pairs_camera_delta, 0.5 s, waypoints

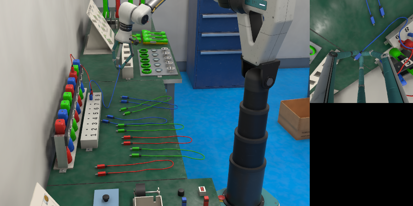R -183 -180 1981, -21 85 49, -92 -1 -39, 5, tips 0 -14 199, 4 3 198, -6 4 198. Base. Camera 863, 0 -89 -45

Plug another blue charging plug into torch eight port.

position x=-24 y=-32 z=-24 rotation rx=+18.1 ry=-43.4 rz=-8.7 grip=+4 thumb thumb_x=+0 thumb_y=+22 thumb_z=-9 index index_x=-11 index_y=-17 index_z=-8 middle middle_x=+10 middle_y=-15 middle_z=-6 | base forward=+0 left=+0 turn_left=+0.0
